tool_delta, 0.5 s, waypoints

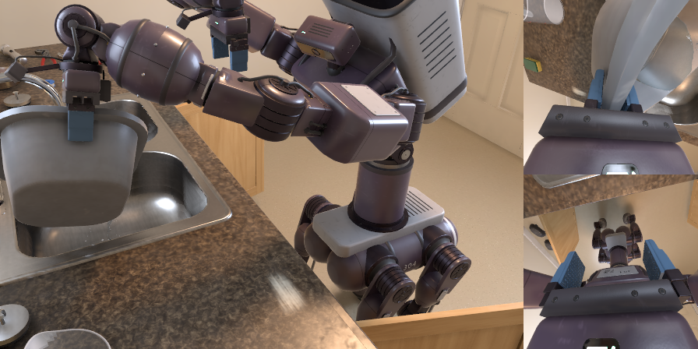R -73 389 1118, 0 100 0, -44 0 90, 94. L -310 397 762, -6 91 -42, -41 36 84, 23. Camera 671, 0 53 85, 100 0 0

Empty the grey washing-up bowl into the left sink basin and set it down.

R499500499500500500500 L501506492501502500477
